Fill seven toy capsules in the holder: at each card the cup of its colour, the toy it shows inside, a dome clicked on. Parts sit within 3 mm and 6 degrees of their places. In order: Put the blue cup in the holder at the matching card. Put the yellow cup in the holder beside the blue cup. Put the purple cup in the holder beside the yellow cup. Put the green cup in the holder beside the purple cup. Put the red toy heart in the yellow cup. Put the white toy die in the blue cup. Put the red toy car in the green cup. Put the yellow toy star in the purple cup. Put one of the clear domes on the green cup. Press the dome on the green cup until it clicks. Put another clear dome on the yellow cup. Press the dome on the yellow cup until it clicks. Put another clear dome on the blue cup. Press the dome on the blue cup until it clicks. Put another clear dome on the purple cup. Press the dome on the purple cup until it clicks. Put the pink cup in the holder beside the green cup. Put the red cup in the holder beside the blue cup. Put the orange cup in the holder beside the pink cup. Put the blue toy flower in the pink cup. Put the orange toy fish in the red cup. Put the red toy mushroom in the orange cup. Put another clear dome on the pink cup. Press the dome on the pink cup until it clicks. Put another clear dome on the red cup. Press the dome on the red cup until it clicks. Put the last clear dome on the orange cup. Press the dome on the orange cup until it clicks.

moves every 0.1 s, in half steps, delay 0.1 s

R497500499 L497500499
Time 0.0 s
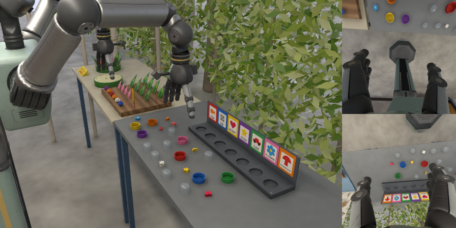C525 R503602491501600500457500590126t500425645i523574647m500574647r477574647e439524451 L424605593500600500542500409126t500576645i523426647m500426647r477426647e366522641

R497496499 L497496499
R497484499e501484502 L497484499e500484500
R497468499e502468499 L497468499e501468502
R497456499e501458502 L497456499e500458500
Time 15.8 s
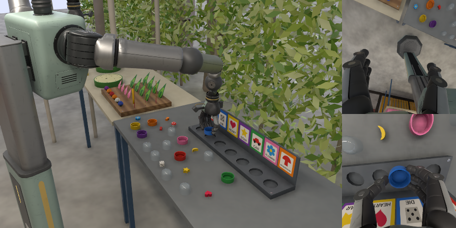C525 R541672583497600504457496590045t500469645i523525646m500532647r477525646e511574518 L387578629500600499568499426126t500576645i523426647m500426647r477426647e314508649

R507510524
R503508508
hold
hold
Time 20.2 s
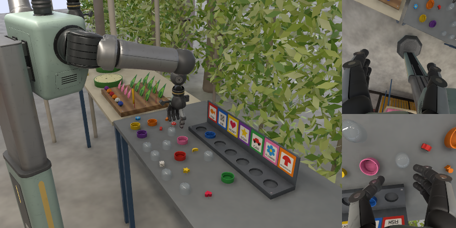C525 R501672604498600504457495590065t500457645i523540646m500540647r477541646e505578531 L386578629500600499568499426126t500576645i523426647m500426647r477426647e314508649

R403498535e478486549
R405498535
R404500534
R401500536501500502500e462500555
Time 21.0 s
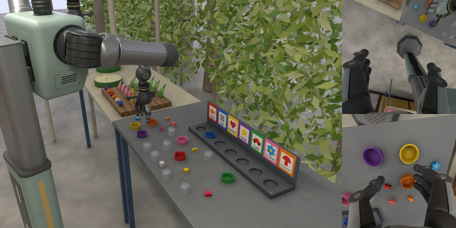C525 R458673621498600504457495590065t500457645i523540646m500540647r477541646e491578554 L386578629500600499568499426126t500576645i523426647m500426647r477426647e314508649

R448510516
R471510507
R488506501
hold
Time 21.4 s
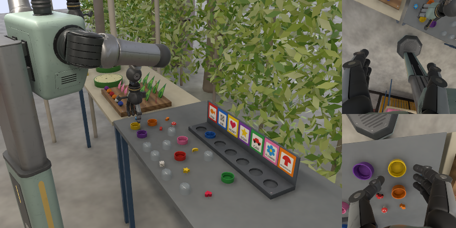C525 R448675624498600504457495590065t500457645i523540646m500540647r477541646e483580561 L386578629500600499568499426126t500576645i523426647m500426647r477426647e314508649

R501500497
hold
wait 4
R497510495
R494522492
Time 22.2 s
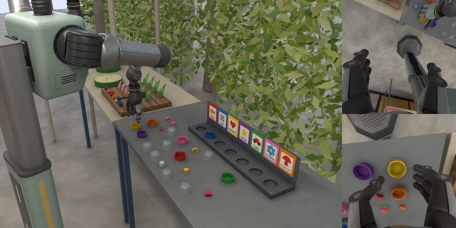C525 R448675624497600504457495590065t500457645i523540646m500540647r477541646e483580561 L386578629500600499568499426126t500576645i523426647m500426647r477426647e314508649

R494534492
R496540493t500502500i500498500m500498500r500498500
R498534494t500505500i500495500m500495500r500495500
R499522496t500509500i500491500m500491500r500491500
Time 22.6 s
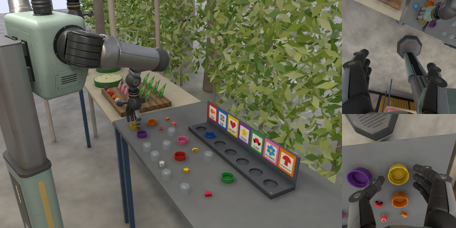C525 R448683623497600504457495590064t500458645i523539646m500540647r477540646e482584560 L386578629500600499568499426126t500576645i523426647m500426647r477426647e314508649

R499510498t500511500i500489500m500489500r500489500
Rt500512500i500488500m500488500r500488500
Rt500501500i500500501m500499500r500500501
Rt500502499i500501500m500499499r500502500
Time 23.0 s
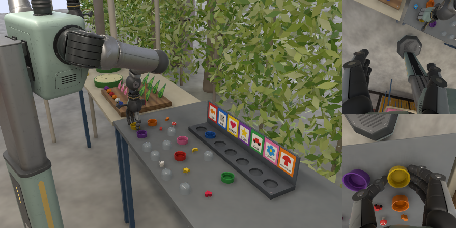C525 R448685623497600504457495590047t500467645i523527646m500532647r477528646e481586560 L386578629500600499568499426126t500576645i523426647m500426647r477426647e314508649

Rt500505499i500501500m500496499r500501500
Rt500507498m500495499
R501498497t500509498i500496499m500493499r500496499
R501482497t500508499m500492499r500496499
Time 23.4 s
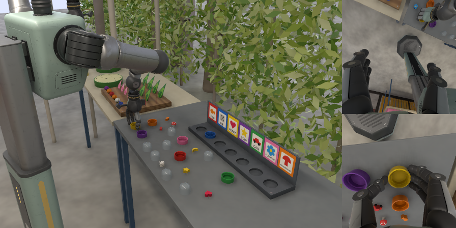C525 R448685623497600504457495590047t500468644i523529647m500533647r477530646e481586560 L386578629500600499568499426126t500576645i523426647m500426647r477426647e314508649

R505462494
R528446484i500498500m500490498r500498500
R553440471t500507499i500498500m500489498r500498500e552456467
R577452460
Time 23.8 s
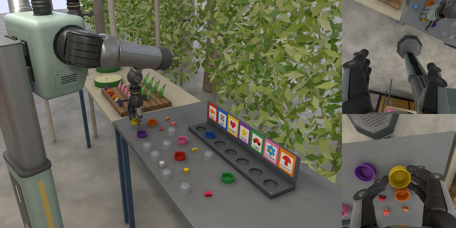C525 R452676621497600505457495590046t500469645i523525646m500533647r477526646e485582558 L386578629500600499568499426126t500576645i523426647m500426647r477426647e314508649

R591472453
R598486448
R598496448500500500500
R598500448
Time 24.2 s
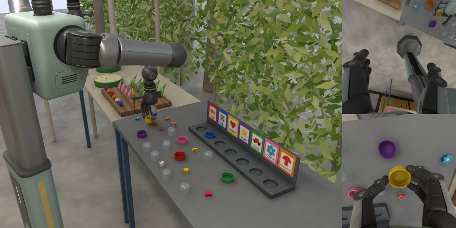C525 R471670610497600505457495590046t500469645i523525646m500533647r477526646e498576545 L386578629500600499568499426126t500576645i523426647m500426647r477426647e314509649

R595502448
R598502448e533482439
R599502447
R598500448
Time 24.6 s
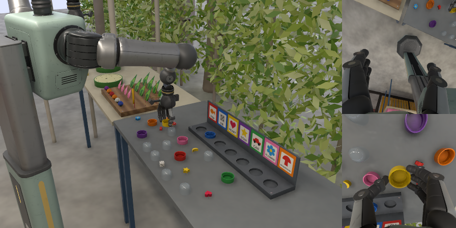C525 R493670599497600505457494590046t500469645i523525646m500533647r477526646e507573531 L386578629500600499568499426126t500576645i523426647m500426647r477426647e314509649

R598500448
R597502446
R597502446
R598502448
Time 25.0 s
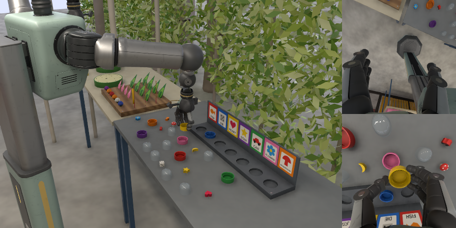C525 R515670588497600505457494590046t500469645i523525646m500533647r477526646e511571518 L386578629500600499568499426126t500576645i523426647m500426647r477426647e314509648

R598502448e508486476
R596502449
R596502449
R584508453
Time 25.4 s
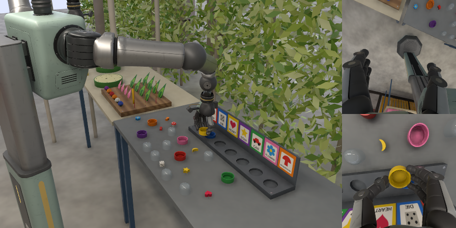C525 R536671577497600505458494590046t500469645i523525646m500533647r477526646e513569512 L387578629500600499568499426126t500576645i523426647m500426647r477426647e314508649

R576510458
R553510471
R529510483
R512506492
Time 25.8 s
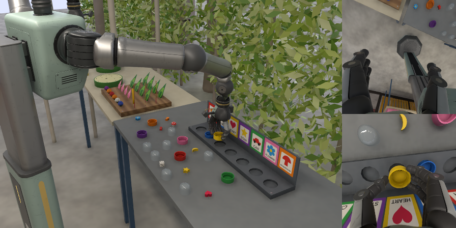C525 R551673569497600505457494590046t500469645i523525646m500533647r477526646e513570512 L387578628500600499568499426126t500576645i523426647m500426647r477426647e314508649

R502502496
R497500499
hold
hold
hold
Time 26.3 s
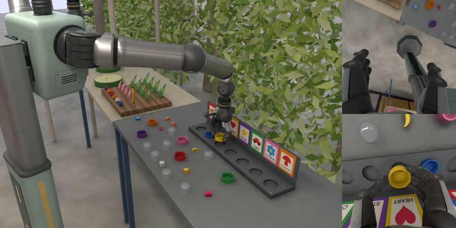C525 R552673569497600505458494590046t500469645i523525646m500533647r477526646e513570513 L387578628500600499568499426126t500576645i523426647m500426647r477426647e314508649

hold
R497500499
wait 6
R498510501
R498520501
R497528499
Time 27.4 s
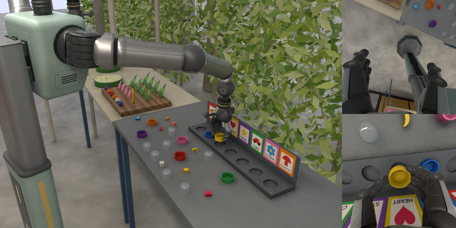C525 R552674569497600505458494590046t500469645i523525646m500533647r477526646e512571513 L387578628500600499568499426126t500576645i523426647m500426647r477426647e314508649

R497530499t500506499m500492499
R497526499t500502500m500497500
R499518498t500499500i500501500m500501500r500501500
R497508499
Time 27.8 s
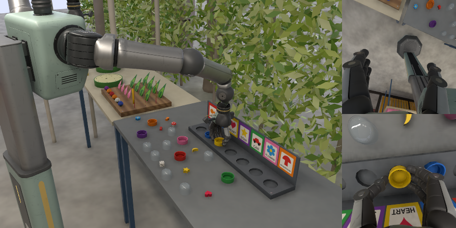C525 R552680569497600505458494590047t500469645i523525646m500533647r477526646e511575515 L387578629500600499568499426126t500576645i523426647m500426647r477426647e314508649

Rt500499500i500502500m500501500r500502500
R496502501t500499500i500502500m500501500r500502500
Rt500497500i500504500m500503500r500504500
Rt500493500i500509500m500506500r500509500
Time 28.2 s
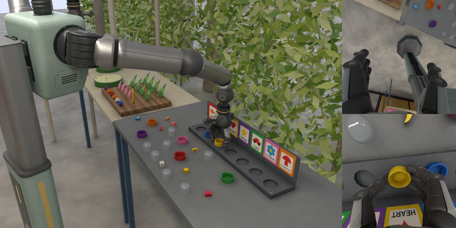C525 R552681570497600505458495590050t500467645i523526646m500534647r477527646e511575516 L386578628500600499568499426126t500576645i523426647m500426647r477426647e314508649

R497502499t500492500i500510501r500509501
Rt500491500m500502500
Rt500492500
R499500498i500502500m500498499
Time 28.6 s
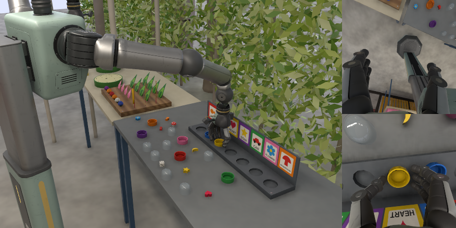C525 R551681570497600505457495590060t500462644i523535647m500539647r477536647e511575516 L386578629500600499568499426126t500576645i523426647m500426647r477426647e314508649

R499486498
R493470500t500494501i500503500m500501500r500503500
R465464509t500499500i500503500m500503500r500504500
R436466519t500501500i500503500e510474476
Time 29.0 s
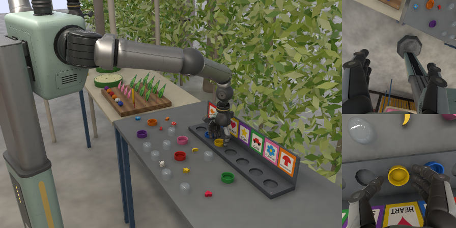C525 R551678570497600505458494590064t500456645i523537647m500537646r477537647e512573515 L387578629500600499568499426126t500576645i523426647m500426647r477426647e314508649

R414476527t500503500
R407486530
R402494530
R402496530
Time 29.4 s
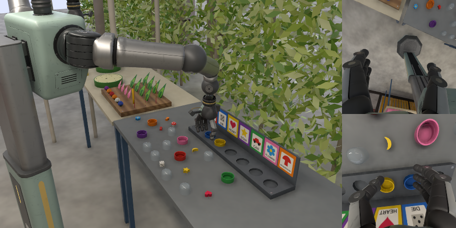C525 R534673576498600505458494590066t500457645i523540647m500540646r477540647e513570510 L386578628500600499568499426126t500576645i523426647m500426647r477426647e314508649

R400498531
R400500531
R403500532e494504533
R400500531
